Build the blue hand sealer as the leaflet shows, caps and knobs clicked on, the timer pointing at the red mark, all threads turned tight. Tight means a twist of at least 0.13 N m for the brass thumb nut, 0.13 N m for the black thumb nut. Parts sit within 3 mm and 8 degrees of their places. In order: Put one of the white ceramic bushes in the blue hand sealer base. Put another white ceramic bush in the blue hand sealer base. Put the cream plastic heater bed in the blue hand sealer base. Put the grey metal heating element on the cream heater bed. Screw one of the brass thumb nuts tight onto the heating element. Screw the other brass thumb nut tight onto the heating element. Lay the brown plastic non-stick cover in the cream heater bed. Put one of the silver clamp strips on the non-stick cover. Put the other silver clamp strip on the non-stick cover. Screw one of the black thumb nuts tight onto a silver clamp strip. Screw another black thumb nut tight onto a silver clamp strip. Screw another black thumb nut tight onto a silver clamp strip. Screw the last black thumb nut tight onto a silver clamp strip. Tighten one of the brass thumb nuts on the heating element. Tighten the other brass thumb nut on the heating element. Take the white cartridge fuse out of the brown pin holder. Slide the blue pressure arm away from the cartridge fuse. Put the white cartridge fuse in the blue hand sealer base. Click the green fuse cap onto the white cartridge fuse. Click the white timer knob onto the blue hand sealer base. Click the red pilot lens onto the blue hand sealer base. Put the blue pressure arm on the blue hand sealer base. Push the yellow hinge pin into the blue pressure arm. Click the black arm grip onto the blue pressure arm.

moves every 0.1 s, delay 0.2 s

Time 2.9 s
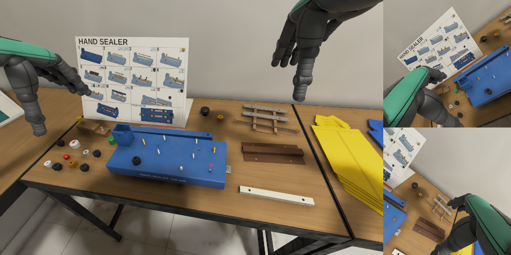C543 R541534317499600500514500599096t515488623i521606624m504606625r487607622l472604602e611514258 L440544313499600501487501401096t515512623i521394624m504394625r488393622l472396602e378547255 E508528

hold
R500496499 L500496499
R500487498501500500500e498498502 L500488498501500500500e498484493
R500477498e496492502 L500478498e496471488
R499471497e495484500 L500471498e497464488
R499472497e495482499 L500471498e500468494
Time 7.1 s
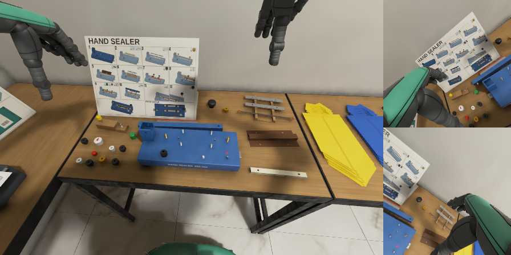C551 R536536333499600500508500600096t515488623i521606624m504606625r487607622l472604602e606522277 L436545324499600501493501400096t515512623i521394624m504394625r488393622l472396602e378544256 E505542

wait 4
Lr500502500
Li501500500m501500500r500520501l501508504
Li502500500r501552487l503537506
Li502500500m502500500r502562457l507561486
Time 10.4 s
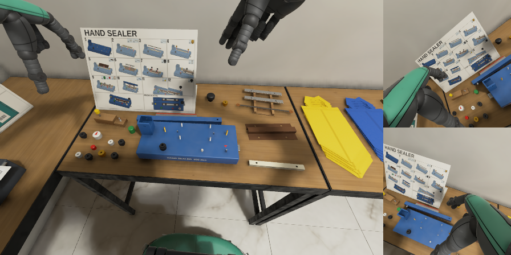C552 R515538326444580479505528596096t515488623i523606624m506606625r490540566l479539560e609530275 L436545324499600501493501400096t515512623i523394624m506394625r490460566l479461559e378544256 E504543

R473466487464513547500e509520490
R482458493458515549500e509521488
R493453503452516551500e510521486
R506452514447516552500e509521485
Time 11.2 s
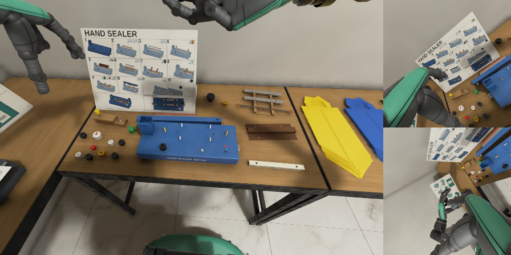C552 R505504329421439512442579520096t515488623i523606624m506606625r490540566l479539560e616546265 L436545324500600501493501400096t515512623i523394624m506394625r490460566l479461559e378544256 E504543

R563516554436514555500
R566536551436514555500
R565555543438516554500
R562569532441518553500
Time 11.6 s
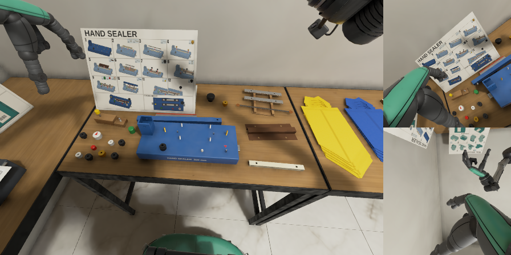C552 R535508355489454588401505490096t515488623i523606624m506606625r490540566l479539560e620552257 L436546324499600501493501400096t515512623i523394624m506394625r490460566l479461559e378544256 E504543

R556580519444520551500e506509481
R550585505447522549500e506506482
R543584492451525544500e505504483
R537579481455526539500e504502485
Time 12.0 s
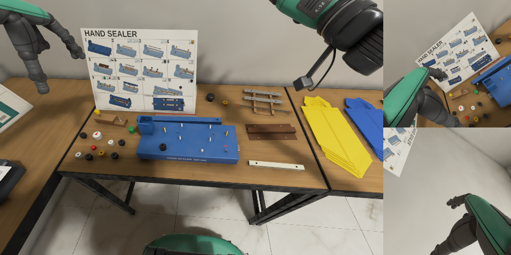C552 R557537365518527594420449530096t515488623i523606624m506606625r490540566l479539560e622555249 L436545324499600501493501400096t515512623i523394624m506394625r490460566l479461559e378544256 E504543

R532571474460527533500
R528562470465527527500
R524550469470526521500
R521540469474524516500
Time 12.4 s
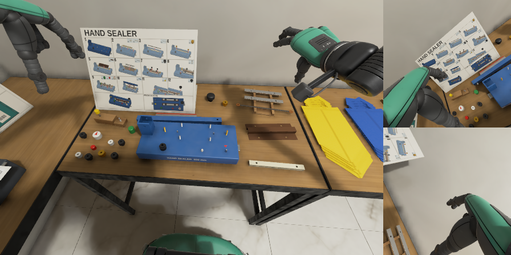C552 R573574353514587547476457587096t515488623i523606624m506606625r490540566l479539560e624555243 L436545324499600501493501400096t515512623i523394624m506394625r490460566l479461559e378544256 E504543

R518532471477521512500
R516524474481518509500
R512518478485515506500
R509513482489512504500e500503497
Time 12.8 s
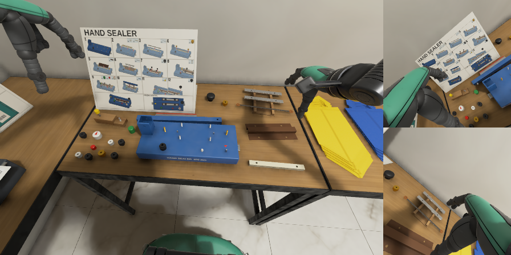C552 R580587341505599516508484598096t515488623i523606624m506606625r490540566l479539560e625554240 L436545324499600501493501400096t515512623i523394624m506394625r490460566l479461559e378544256 E504543

R506509487492508503500
R503505493495505502500
R502501498
hold
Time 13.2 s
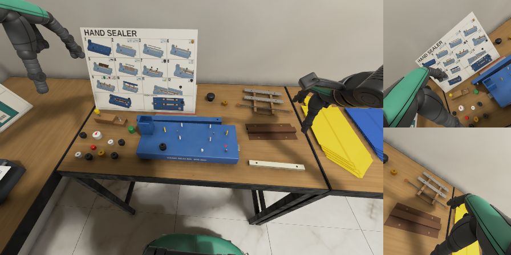C552 R583593333500600501524499597096t515488623i523606624m506606625r490540566l479539560e625555239 L436545324499600501493501400096t515512623i523394624m506394625r490460566l479461559e378544256 E504543

hold
hold
L498504499500501500500t500495501i500509501m500506500
L495508499500502501500t500489501i500514501m500511500
L493513499500503501500t500489501i501514500m500512500
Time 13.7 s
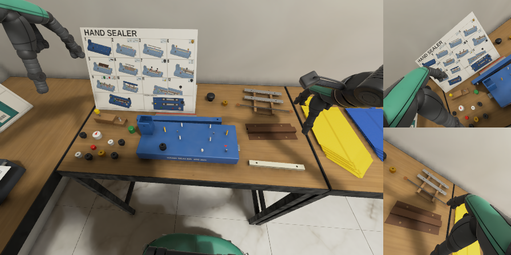C552 R583593333500600500525500597096t515488623i523606624m506606625r490540566l479539560e625555239 L436545324500600501493501400096t515512623i523395624m506394625r490460566l479461559e377543255 E504543

L492517499501505502500t500487500i501511500m500512500e496504482
L490522498501506502500t500488500i500512500m500512500e502530489
L487526498501507502500t500488500i500513500m500512500
L484530498500507503500t500488500i500512500m500512500
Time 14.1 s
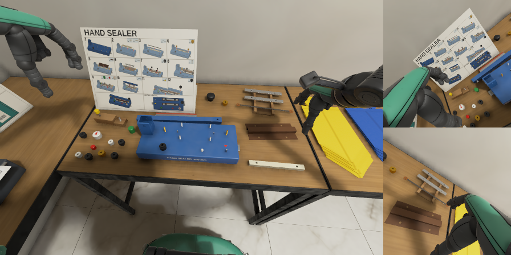C552 R583593333500600500525500597096t515488623i523606624m506606625r490540566l479539560e625555239 L433551323497600502487501401071t515497624i524413625m506409625r490460566l479461559e376547248 E504543

L483532497500507504500t500489500i500511500m500512500
L483532496501507504500t500490500i500505500m500512500
R500500499 L483531497501508503500t500491500i500504500m500505500
L483531497501508503500t500497500m500504500
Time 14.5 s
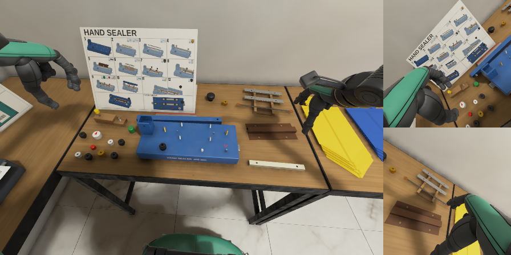C552 R583593333500600500525500597096t515488623i523606624m506606625r490540566l479539560e625555239 L426564322493600502477501403041t515482624i524428625m506425625r490460566l479461559e381566242 E504543

L484532498501508503500t500497500
L484532497501508503500t500491498i499505499m500506498r500500499l500500499
L484532497501508503500t500499500i500501500m500501500r500501500l500501500
L483531498502508503500t500501500i500499500r500500501
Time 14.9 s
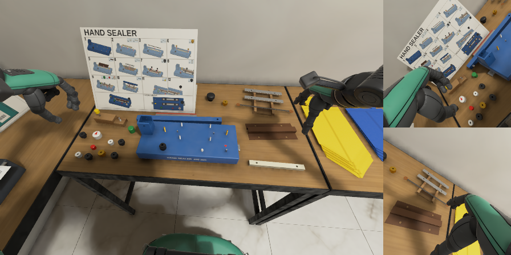C552 R583593333500600500525500597096t515488623i523606624m506606625r490540566l479539560e625555239 L419577321490599505466501406030t515476624i524431625m506431625r490460566l479461559e387577232 E504543

L483531498502508503500r500500501l500500501
L483532497501507503500
L484532497501507503500
L484532498502508503500
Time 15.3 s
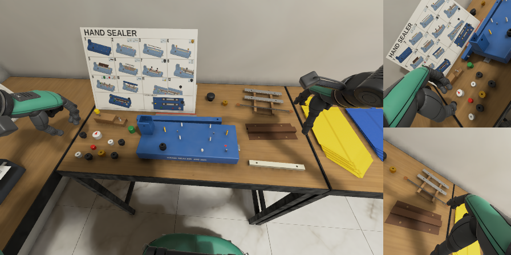C552 R583593333500600500525500597096t515488623i523606624m506606625r490540566l479539560e625555239 L412591320486599508455501411029t515475624i524431625m506432625r490460566l478461560e392583222 E504543

L484531498502508503500
L487531498501505503500
L492529498501503502500
L496526499501502501500
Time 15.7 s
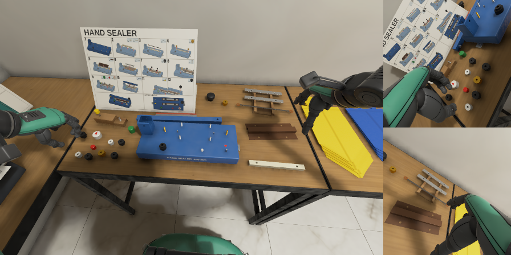C552 R583593333500600500525500597096t515488623i523606624m506606625r490540566l479539560e625555239 L405604319483598511446500416029t515475624i524431625m506432625r490460566l478461560e396584216 E504543

L497522500500502500500
L498516500500501500500
L500511500
hold
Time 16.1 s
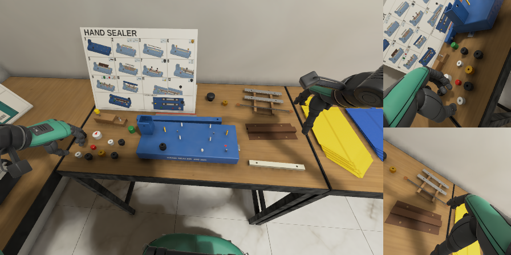C552 R583593333500600500525500597096t515488623i523606624m506606625r490540566l479539560e625555239 L403615319482598512443500418029t515475624i524431625m506432625r490460566l478461560e398586213 E504543

L500502500
hold
hold
L499499498
L497499496500499501500
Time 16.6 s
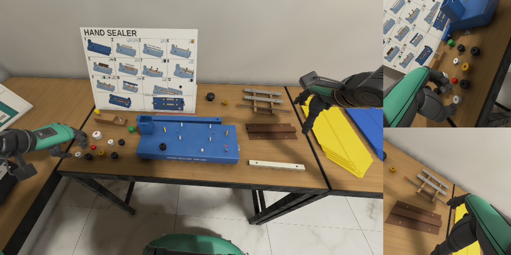C552 R583593333500600500525500597096t515488623i523606624m506606625r490540566l479539560e625555239 L403617319482598512443500418029t515475624i524431625m506432625r490460566l478461560e398586213 E504543

L497502496
L499506498
L500509500
L500510500t500498500i500502500m500503500
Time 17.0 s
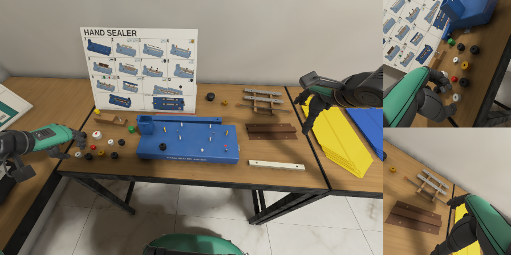C552 R583593333500600500525500597096t515488623i523606624m506606625r490540566l479539560e625555239 L402618317481597512444500417029t515475624i524431625m506432625r490460566l478461560e399586211 E504543

L500508500t500495500i500504500m500505500
L500506500i500504500m500505500
Lt500496500i500505500m500505500
L500501500t500497500i500505500m500505500
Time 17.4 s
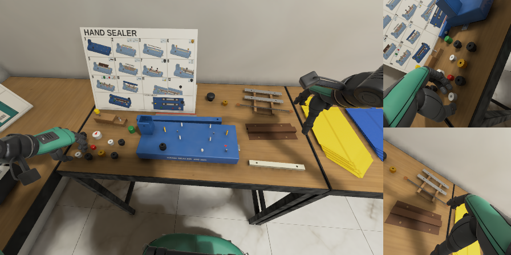C552 R583593333500600500525500597096t515488623i523606624m506606625r490540566l479539560e625555239 L402621317481597512444499417023t515472624i524434625m506435625r490460566l478461560e400587211 E504543

Lt500497500i500505500m500505500
Lt500497500i500505500m500505500
Lt500496500i500505500m500505500
Lt500501500i500503500m500500499
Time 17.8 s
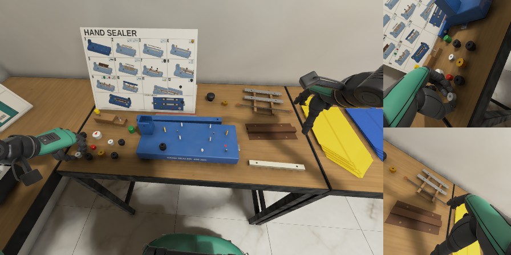C552 R583593333500600500525500597096t515488623i523606624m506606625r490540566l479539560e625555239 L402622318481597512444499417013t515469624i524440625m506441626r490460566l478461560e400587211 E504543

L500499500t500494498i499502499m500503498r500500499l501500499
L499497500t501486496i499504498m500505497r500500497l501500497
L500493500t501484495i499505497m500506497
L500490500t501489497i499506498m500504499r500500497l501500497
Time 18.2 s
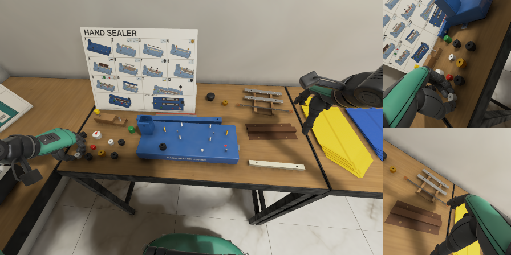C552 R583593333500600500525500597096t515488623i523606624m506606625r490540566l479539560e625555239 L402622318481597512444499417011t515468624i524441626m506443625r490460566l479461559e400586211 E504543

L500489500i498509497r500500497l501500497
L500490500t502492498r500500497
Li498510497m500503499r500500497l500500498
L500498500
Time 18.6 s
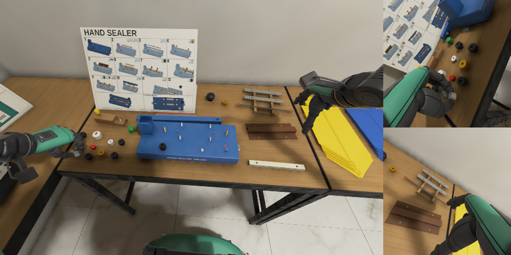C552 R583593333500600500525500597096t515488623i523606624m506606625r490540566l479539560e625555239 L402618318481597512444499417007t514465623i524440625m506445625r490460562l479461555e399586212 E504543

Lt503490497r500500497l500500498
hold
L500498500
L500492500r499499499l500499499
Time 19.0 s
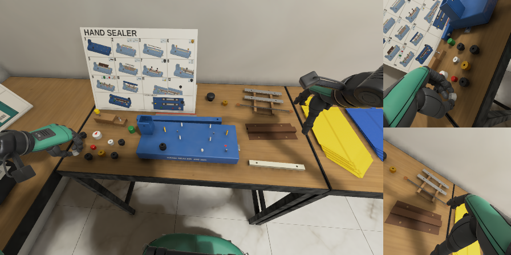C552 R583593333500600500525500597096t515488623i523606624m506606625r490540566l479539560e625555239 L402617318481597512444499417007t514466624i524441625m506446625r491460559l479461553e398586212 E504543

L502484501
L510471503501499501500
L520462507502497501500r500499499l500499499
L533464513504494502500
